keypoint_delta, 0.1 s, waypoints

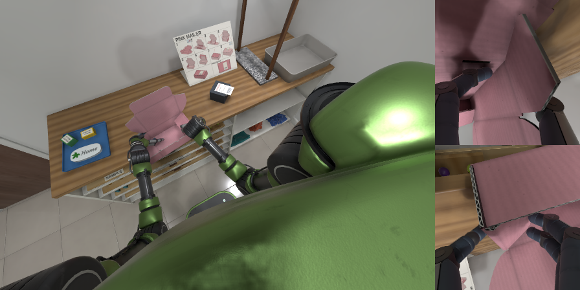R -172 730 480, -55 73 40, -76 -23 -60, 52, tips 0 -34 146, 12 36 147, -12 34 147. L -402 759 428, 7 68 73, -86 -33 39, 42, tips 0 9 148, 12 -29 147, -12 -72 149. Base. Camera 1594, 0 90 43, 100 0 0

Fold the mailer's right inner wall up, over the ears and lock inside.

R488509506513509490520518500t500505500i500500500m500495500 L500509499501501498492501502t500496498i500492502m500504501 B500500500
